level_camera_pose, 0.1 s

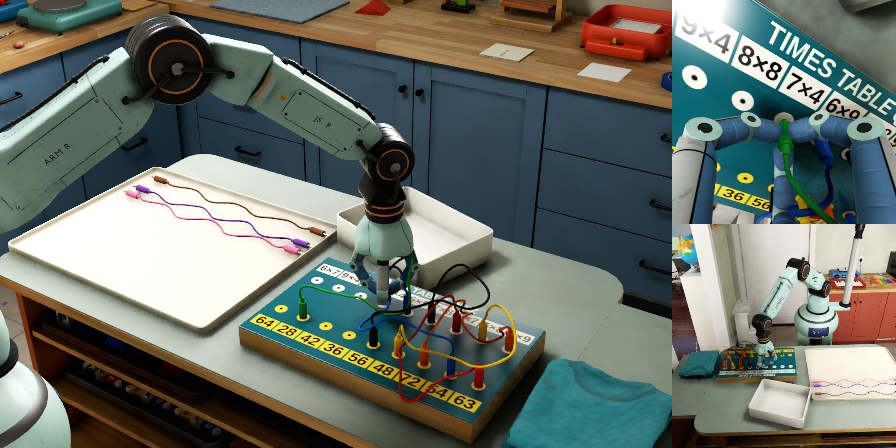R 60 812 1206, 0 100 1, 82 1 -57, 7, tips 0 -11 132, 11 6 132, -10 6 133. Base. Camera 1669, -1 49 87, 100 2 0
R515703552500600501582501443007t500500500i500500500m500500500 B500500500

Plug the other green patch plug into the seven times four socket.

R515703552500600501582501443011t500519484i475486475m525486474
